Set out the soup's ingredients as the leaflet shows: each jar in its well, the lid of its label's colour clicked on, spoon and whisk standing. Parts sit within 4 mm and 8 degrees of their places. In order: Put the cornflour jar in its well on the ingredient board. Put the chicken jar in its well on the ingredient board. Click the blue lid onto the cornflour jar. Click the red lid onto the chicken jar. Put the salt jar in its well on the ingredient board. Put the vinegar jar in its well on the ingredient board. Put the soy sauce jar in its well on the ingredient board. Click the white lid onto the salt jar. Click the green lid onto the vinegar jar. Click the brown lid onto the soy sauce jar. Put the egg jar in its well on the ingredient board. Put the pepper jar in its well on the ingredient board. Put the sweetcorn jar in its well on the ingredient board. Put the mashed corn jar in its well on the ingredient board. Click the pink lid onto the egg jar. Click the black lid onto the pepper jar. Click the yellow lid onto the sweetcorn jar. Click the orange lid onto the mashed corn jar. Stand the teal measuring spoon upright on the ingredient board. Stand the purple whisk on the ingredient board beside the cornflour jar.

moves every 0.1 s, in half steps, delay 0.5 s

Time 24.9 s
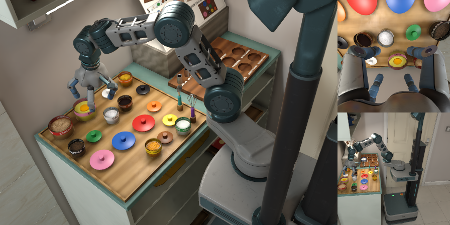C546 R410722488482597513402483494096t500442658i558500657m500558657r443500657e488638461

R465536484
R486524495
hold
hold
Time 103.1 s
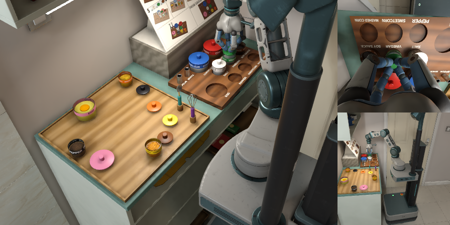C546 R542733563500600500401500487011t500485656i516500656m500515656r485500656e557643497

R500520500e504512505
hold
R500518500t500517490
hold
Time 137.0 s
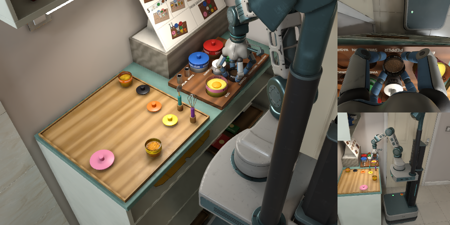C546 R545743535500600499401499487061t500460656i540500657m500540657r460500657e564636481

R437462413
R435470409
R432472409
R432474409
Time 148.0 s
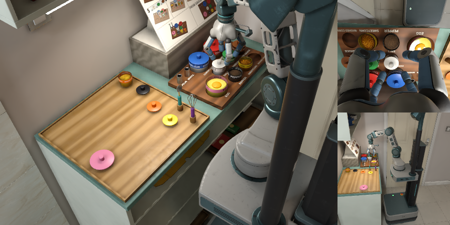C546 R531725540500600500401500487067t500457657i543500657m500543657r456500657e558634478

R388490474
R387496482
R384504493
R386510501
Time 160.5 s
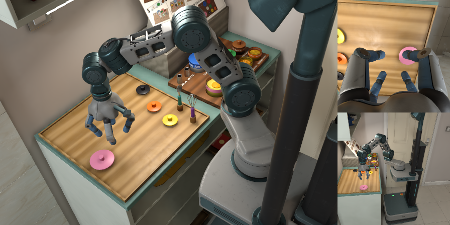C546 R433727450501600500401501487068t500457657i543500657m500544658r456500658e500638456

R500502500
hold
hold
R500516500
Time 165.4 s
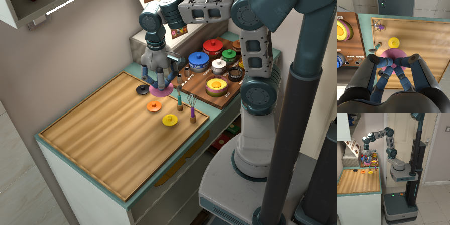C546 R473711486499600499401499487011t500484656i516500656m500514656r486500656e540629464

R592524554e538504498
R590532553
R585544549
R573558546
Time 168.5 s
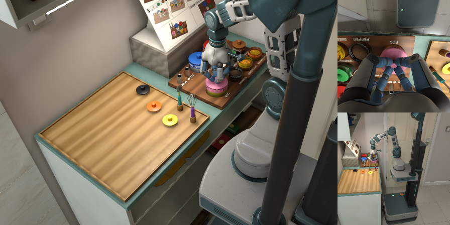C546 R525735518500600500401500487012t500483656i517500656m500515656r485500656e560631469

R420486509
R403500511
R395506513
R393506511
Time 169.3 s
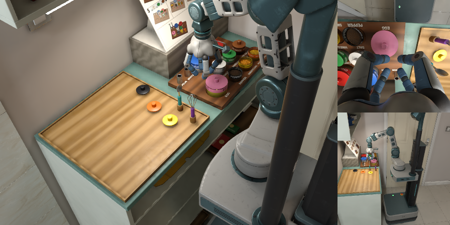C546 R509727520500600499401500487034t500473657i527500657m500527657r473500657e552631471

R391506510
R396506511
R403510509
R415516508
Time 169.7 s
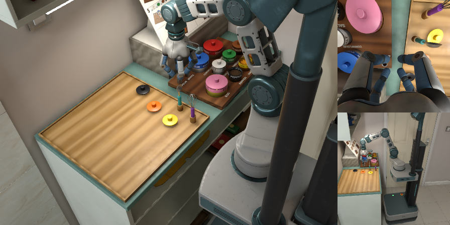C546 R489728522500600499401500487035t500473657i527500657m500527657r473500657e537636479

R445526505
R475534504
R493524503
hold
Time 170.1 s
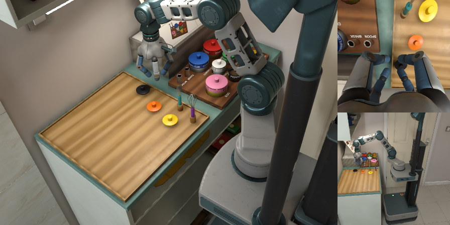C546 R464729524501600499401500487035t500473657i528500657m500527657r473500657e519641484

hold
hold
hold
R500516500
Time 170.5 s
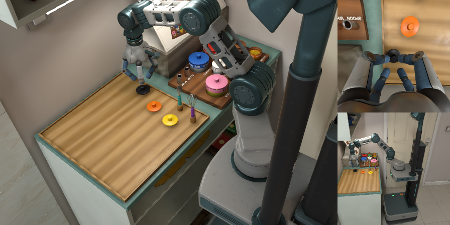C546 R451734525500600499401500487035t500473657i528500657m500527657r473500657e508647487

R500534500
R500542500
R503540500
R501532498
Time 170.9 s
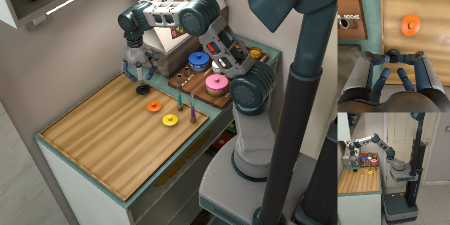C546 R451735525500600499401500487035t500473657i528500657m500527657r473500657e508647487

R500524500e499514504
R500514500
hold
hold
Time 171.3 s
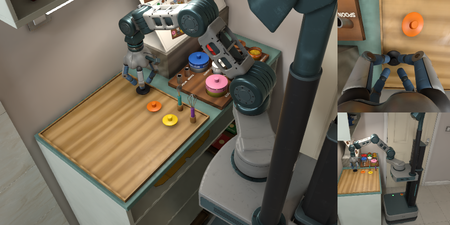C546 R451741525500600499401500487035t500473657i528500657m500527657r473500657e507649488

hold
Rt500511500i489500500m500489500r512500500
hold
Rt500507500i492500500m500493500r504500500
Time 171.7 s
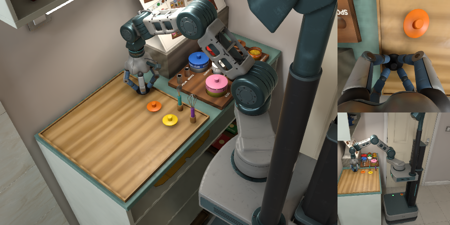C546 R451746525500600499401500487035t500473657i528500657m500527657r473500657e506651489

Rt500506497i489500495m500490495r511500494
Rt500513493i479500488m500479488r522500487
Rt500513493r522500488
Rt500515492i477500486m500477486r524500486
Ri476500486m500476486r524500486
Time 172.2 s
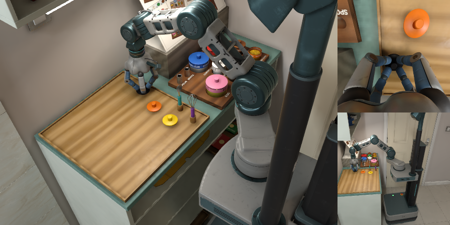C546 R452746525500600499401500487020t500481657i521500657m500520657r481500658e506651489

R506488499
R516468499i477500486
R536452499
R564446497
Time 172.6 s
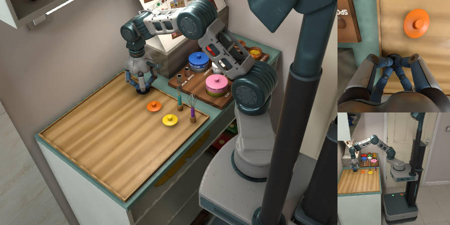C546 R452746525500600499401500487012t500485656i516500656m500516656r485500656e506651489

R587448496
R600456495i476500485m500476485r525500485
R604464496t500517490i473500483m500473483r528500482
R604470499t500519488i470500480m500470480r531500479
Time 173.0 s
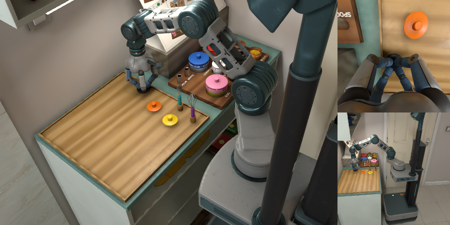C546 R453743525500600499401500487012t500485656i515500656m500515656r485500656e508650488

R603474501t500520488i469500479m500469479r532500478
R606480503m500469478
R607484506t500518490i472500481m500471481r529500481
R606490510t500516491i475500484m500474484r526500483
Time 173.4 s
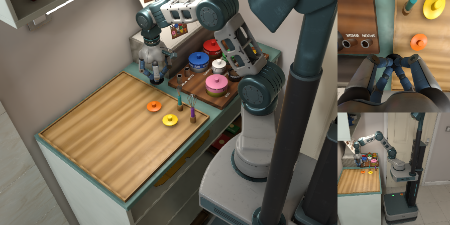C546 R469733525499600500401499487012t500485656i515500656m500515656r485500656e523641484

R607496513t500515492i477500485m500476485r525500485
R607500516t500513493i478500487m500478487r523500487
R606504520
R605510522t500516491i475500484m500474484r526500483
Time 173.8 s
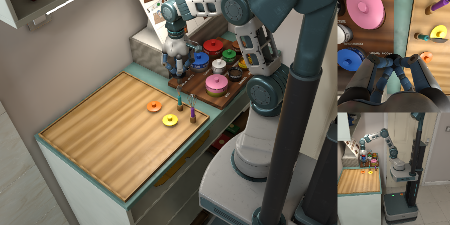C546 R491727525499600500401499487011t500485655i515500656m500515656r485500656e540635478

R603514525t500518489i472500481m500472481r529500480e547504500
R600518525t500520488i469500479m500469479r532500478
R588520522i470500479
R564522517m500469478
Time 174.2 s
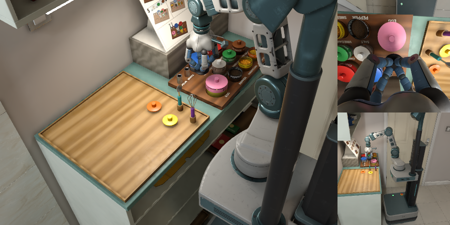C546 R511726527499600500401499487011t500485656i515500656m500515656r485500656e553632474

R537516510
R516508505t500515492i476500485m501476485r525500484
Rt500513493i479500487m501478487r522500486
hold
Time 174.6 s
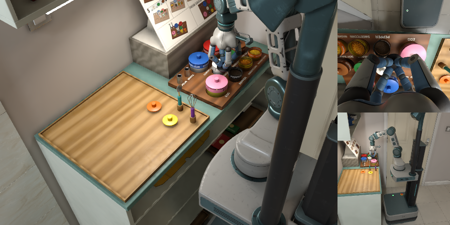C546 R533728532500600499401500487011t500485655i515500656m500515656r485500656e563633474

hold
hold
R497504500
R497510500
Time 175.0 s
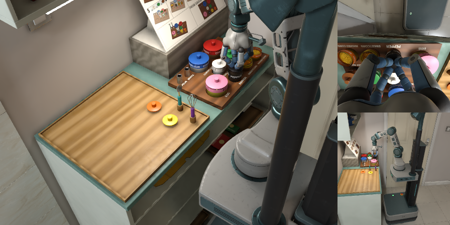C546 R545732535500600499401499487011t500485655i515500656m500515656r485500656e566633475

R499516502
R499518502
R500520500
R500518500
R500518500
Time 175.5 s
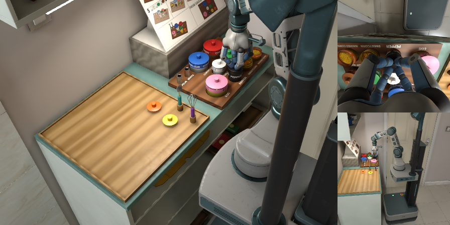C546 R545733535500600499401500487012t500485656i516500656m500515656r485500656e566633475

R500520500t500515492i475499485m501475484r526499484
R500520500t500518489i471500481m500471481r530500480
Rt500521487i468500477m500468477r533500476
Rm500467477
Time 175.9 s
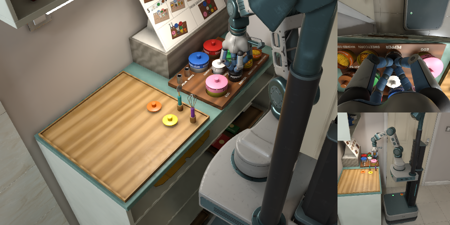C546 R545736535500600499401500487011t500485656i516500656m500515656r485500656e565634477

Rt500521487i467500477m500467476r534500476
Rt500522486i467500476m500466475r534500475
R500514500t500511494i482500490m500482490r519500490
R500508500t500500501i501500500m500500501r499500500
R500502500t500498500i502500500m500502500r498500500
R500500500t500496500i504500500m500504500r496500500
R498486499t500492500i508500500m500508500r491500500
R497462498t500490501i510500501m500510501r490500501
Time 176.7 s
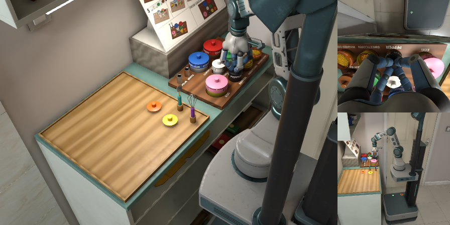C546 R545737535500600500401500487011t500485655i515500655m500515656r485500656e565634477

R486436492t500493501i507500501m500507501
R472418484t500497501
R454414474500498500500t500499501i501500501
R437424462500496500500
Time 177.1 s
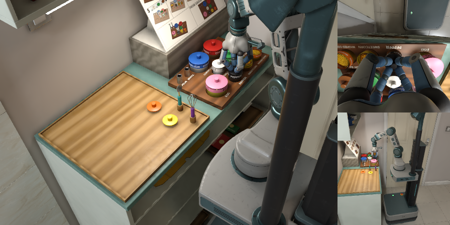C546 R545736535500600499401500487018t500481656i519500656m500519656r482500656e565634477

R422442454498494499500m500501500
R411460448498494499500
R405472446497494500500
R406480442499492502500
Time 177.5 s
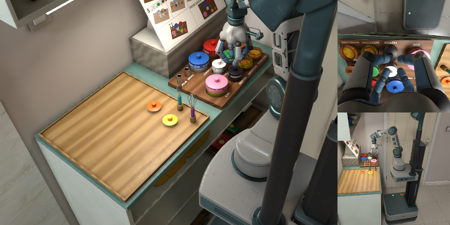C546 R541722533500600500401500487034t500473657i527500657m500526657r473500657e566631471

R410488440499492502500
R410492437500492500500
R412498434498492499500
R416504429497492500500
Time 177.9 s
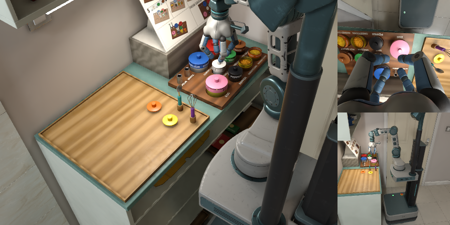C546 R524711523500600500401500483035t500473658i527500657m500527657r473500657e563629464

R422512424499492502500
R426520422499492502500
R433534422499494502500
R438550428499496502500
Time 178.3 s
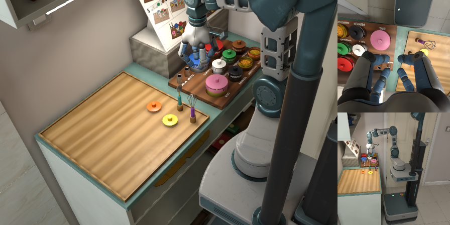C546 R505708510500600500403500477036t500473658i527500657m500527657r473500657e558628462

R452570440500496500500e459512510
R464588457
R481588472499498502500
R489572487
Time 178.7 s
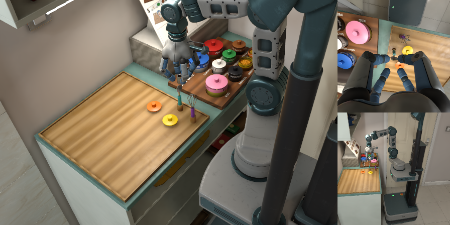C546 R489711494500600500404500472036t500473658i527500657m500527657r473500657e552628462

R498546496
R502520501
R502504501
hold
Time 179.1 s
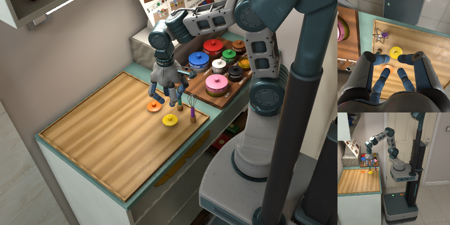C546 R480727482501600500405501470036t500473658i527500657m500527657r473500657e542630464

hold
R500516500
R500534500
R500542500
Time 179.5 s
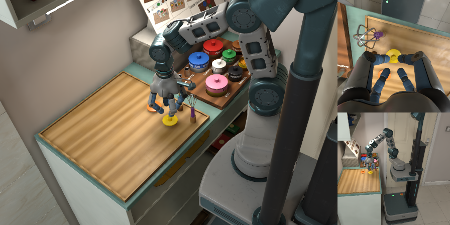C546 R479735481500600500405500470036t500473658i527500657m500527657r473500657e537631465

R500540500
R500532500
R500524500
R500514500
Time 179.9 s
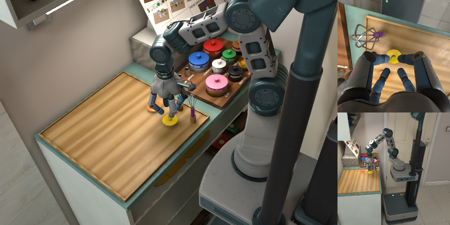C546 R479737481500600500405500470036t500473658i527500657m500527657r473500657e537632465

hold
hold
hold
Rt500512500i488500500m500489500r511500500
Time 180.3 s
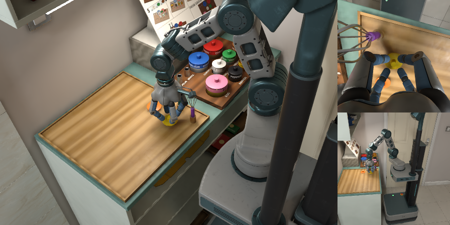C546 R479745481500600499405500470036t500473658i527500657m500527657r473500657e532633466

hold
Rt500503500i495500500m500495500r505500500
Rt500508496i488500494m500488495r512500495
Rt500515492i478500487m500478488r521500488
Rt500520489i471500482m500472483r528500483
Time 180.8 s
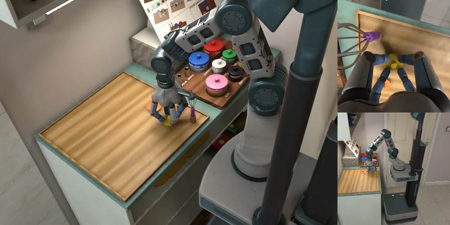C546 R479746481500600500405500470035t500473658i527500658m500527657r473500657e531634467

Rt500521488i468500479m500469479r531500479
Ri469500480
Ri470500480m500470480r530500480
Rt500519489i471500481m500471481r529500481
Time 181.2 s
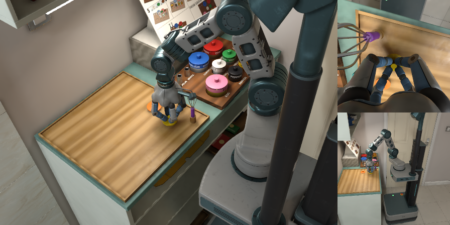C546 R479746481500600500405500470016t500482657i517500657m500518657r482500657e531634467

R502484501
R502460501t500518490i472500482m500472482r528500482
R502432501
R503408502
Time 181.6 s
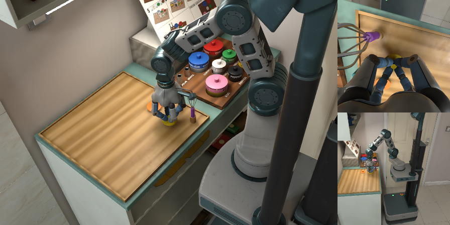C546 R479746481500600500405500470011t500485656i515500656m500515656r485500656e531634467

R507392507
R513388512i473500482m500473483r527500483
R522396521498502499500
R534408532t500517490
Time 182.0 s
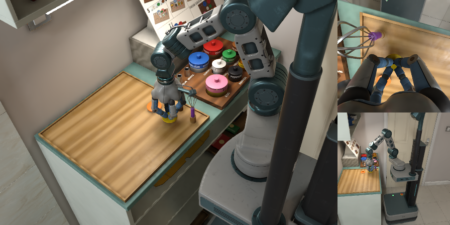C546 R479741482500600500405500470011t500485656i515500656m500515656r484500656e534633466

R552432545501502498500i473500483
R570462560501504498500
R582488571498506499500
R584504575498506499500
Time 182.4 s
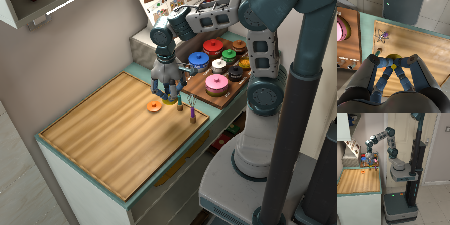C546 R481721483499600500405499470011t500485656i515500656m500515656r484500656e545629463

R585514574501506498500
R583522573501506498500
R583526573501506498500
R582528574501506498500
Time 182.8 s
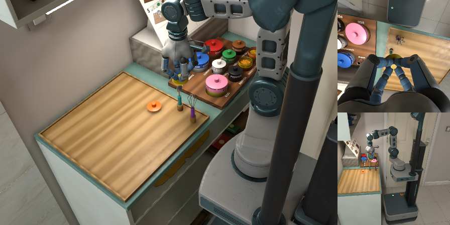C546 R491707492499600500404499472011t500485656i515500656m500515656r484500656e555628461

R583528573503508500500
R582528571503508500500e517510527
R582528571501506498500
R582530571500506500500
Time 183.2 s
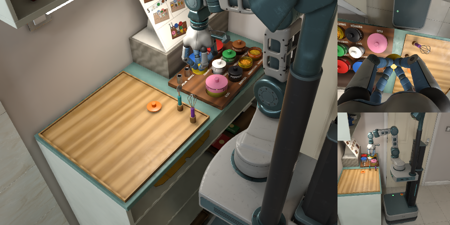C546 R508709508500600499403499476011t500485656i515500656m500515656r484500656e560628461

R580530573502506501500
R580530573503506500500
R582532571
R578536569501504498500
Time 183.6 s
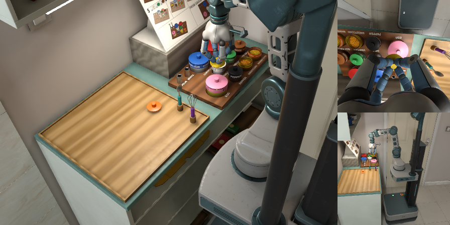C546 R528716525500600499402500481011t500485656i515500656m500515656r484500656e563629465

R564542558
R542544538503502500500
R519534518
R505516506
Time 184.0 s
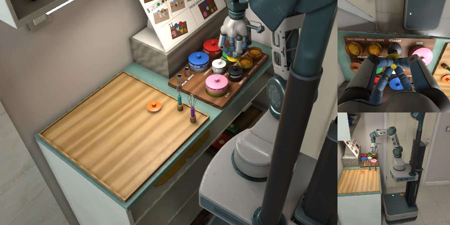C546 R545722540500600499401499485011t500485656i515500656m500515656r484500656e565633475

hold
hold
hold
hold
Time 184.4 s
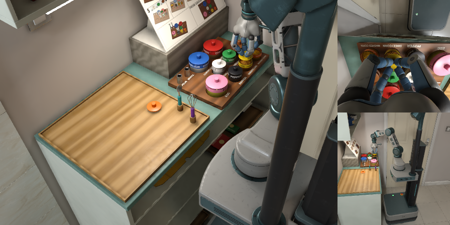C546 R557730550500600498401500486011t500485656i515500656m500515656r484500656e568638485

R497506500
R497512500
R497516500
R500518500
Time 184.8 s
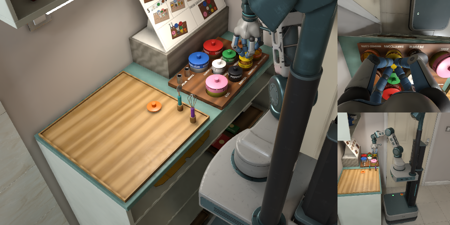C546 R558732551500600500401500487011t500485656i515500656m500515656r484500656e568638486

R500518500
R500518500i473501482r527501483
R500518500
R500522500
Rt500518490i472500482
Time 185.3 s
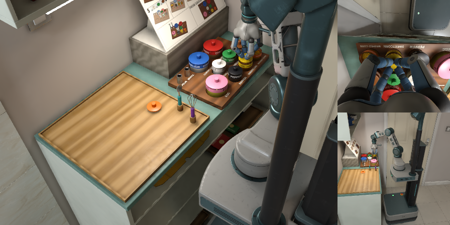C546 R557734551500600500401500487011t500485656i515500656m500515656r484500656e568639487

Rt500519489m500472482r528500482
hold
hold
R497512500t500510495i485500492m500485492r515500492
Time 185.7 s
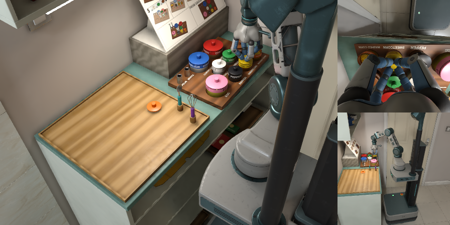C546 R557736551500600500401500487011t500485656i515500656m500515656r485500656e568639488

R497506500t500499500i501500500m500501500r499500500
R499502502t500498500i502500500m500502500r498500500
R497498500t500496500i504500500m500504500r496500500
R496476499t500491500i509500500m500509500r491500500
R491454496t500489501i511500501m500510501r490500501
R466452485t500492501i508500501m500507501r493500501
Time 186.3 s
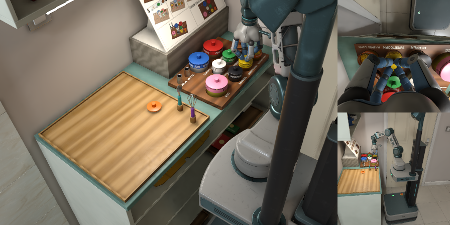C546 R557736551500600500401500487012t500485656i515500656m500516656r484500656e568639487

R438466473t500497501
R413484464e475490477
R400494457
R397500455
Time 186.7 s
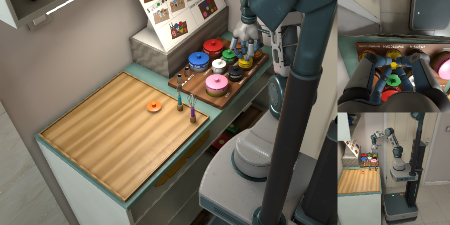C546 R557735551500600500401500487021t500480656i520500656m500520656r480500656e568639487

R392502454
R394500455
R394500455
R394500455
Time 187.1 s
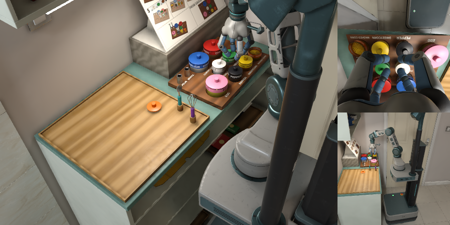C546 R543727545500600500401500487035t500472657i527500657m500527657r473500657e564636481

R394500455
R395500454
R396500452
R398502451
